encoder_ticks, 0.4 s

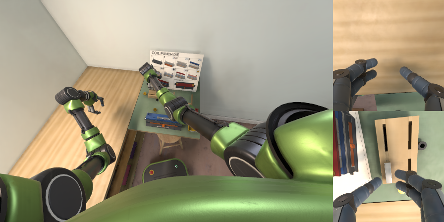R joints -19 47 47 -27 -64 -136, 759 -33 79, 0 0 -100, -94 34 0, 24, tips 0 -21 145, 12 20 147, -12 20 147. L joints 21 20 101 30 -93 138, 591 357 125, 0 0 -100, 87 -50 0, 40, tips 0 29 145, 12 -28 147, -12 -29 146. Torso joints 601. Base. Head -12 60. Camera 100 -12 790, 49 -11 -87, -21 -98 0
1831,2584,2587,1746,1322,503,24,0,-21,145,12,20,147,-12,20,147,2286,2279,3198,2388,991,3622,40,0,29,145,12,-28,147,-12,-29,146,601,0,0,2048,1911,2731

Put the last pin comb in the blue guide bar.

1832,2588,2524,1733,1380,523,24,0,-21,145,12,19,147,-12,20,147,2286,2279,3199,2388,991,3622,40,0,29,145,12,-28,147,-12,-28,146,601,0,0,2048,1911,2731
